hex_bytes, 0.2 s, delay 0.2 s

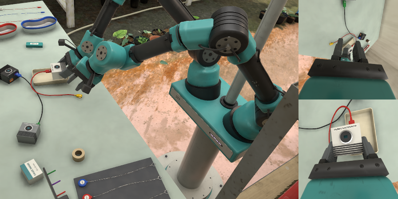R -269 876 1031, -71 66 -26, -34 0 94, 65. L -163 728 792, -63 78 4, -76 -62 20, 30. Camera 956, 11 70 71, 99 -15 0

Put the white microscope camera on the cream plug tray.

7458508AE8008008006B07FF800800800800800AED
